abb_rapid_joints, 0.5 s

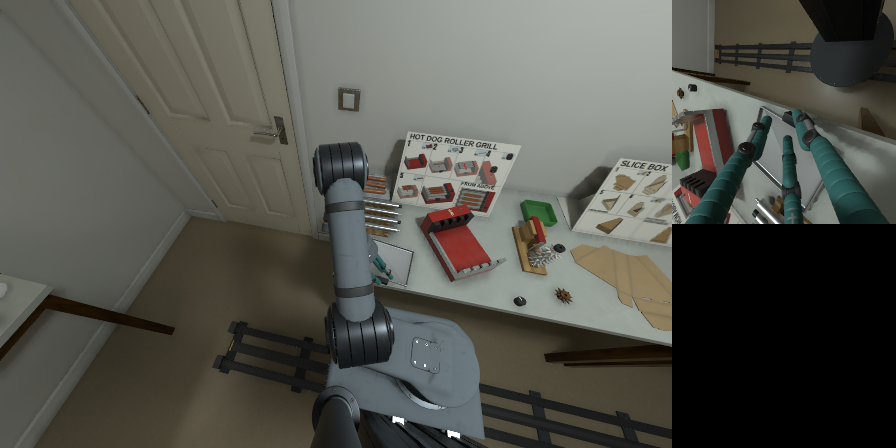R joints -84 65 51 128 -72 42 18, 315 77 914, -9 -58 -81, -79 54 -29, 39. Torso joints 856. Base. Camera 8 183 1676, 53 11 -84, 20 -98 0
MoveAbsJ [-84.5,65.5,51.0,128.4,-72.0,41.9,18.4], vmax, fine, tool0;
g_MoveTo 38.6;
Set_torso [855.6];
Set_base [0.0,0.0,0.0];

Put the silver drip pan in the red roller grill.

MoveAbsJ [-86.4,69.9,56.4,126.5,-78.7,40.1,24.6], vmax, fine, tool0;
Set_base [0.0,-0.1,0.0];
